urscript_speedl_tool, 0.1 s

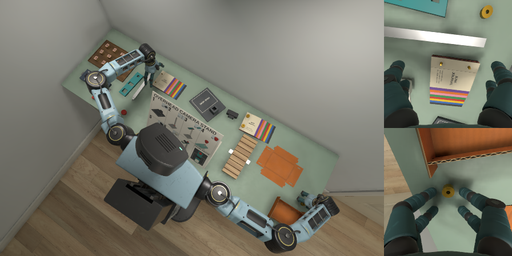R 583 1232 -28, 5 100 7, -76 0 65, 35, tips 19 -26 131, 19 26 131, -19 26 131, -19 -26 131. L -253 1172 709, -1 100 0, 43 1 90, 112, tips 19 76 125, 19 -76 125, -19 -76 125, -19 76 125. Base. Camera 2009, -2 95 30, 100 2 0

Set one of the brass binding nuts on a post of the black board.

speedl(in_tool([-0.001, 0.008, -0.004, 0.00, 0.00, 0.00]), a=5) # right
rq_move(210) # right
set_thumb([0.000, 0.121, 0.000]) # right
set_index([0.000, -0.110, 0.002]) # right
set_middle([0.000, -0.121, 0.001]) # right
set_ring([0.000, 0.119, 0.001]) # right
speedl(in_tool([0.000, 0.000, 0.000, 0.00, 0.00, 0.00]), a=5) # left
rq_move(0) # left
set_thumb([0.000, 0.000, 0.000]) # left
set_index([0.000, 0.000, 0.000]) # left
set_middle([0.000, 0.000, 0.000]) # left
set_ring([0.000, 0.000, 0.000]) # left
set_base([0.000, 0.000, 0.00])
